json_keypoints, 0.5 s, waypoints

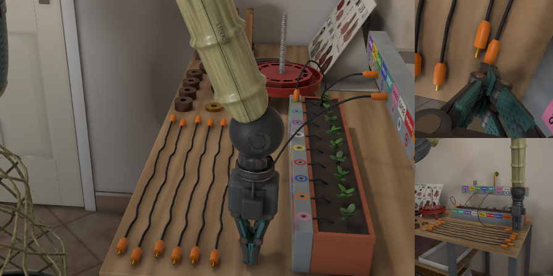R 667 -506 25, 0 1 -100, 97 -26 0, 0. Base. Camera 494 -1295 642, 11 89 -45, 99 -12 0
{"arm": {"points": [667.5, -507.1, 145.1, 657.6, -503.7, 25.1, 676.9, -508.8, 25.0]}, "base": [0.0, 0.0, 0.000]}

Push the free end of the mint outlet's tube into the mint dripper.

{"arm": {"points": [681.8, -508.7, 140.7, 671.3, -506.7, 20.8, 690.7, -511.8, 20.6]}, "base": [0.5, 0.0, 0.000]}
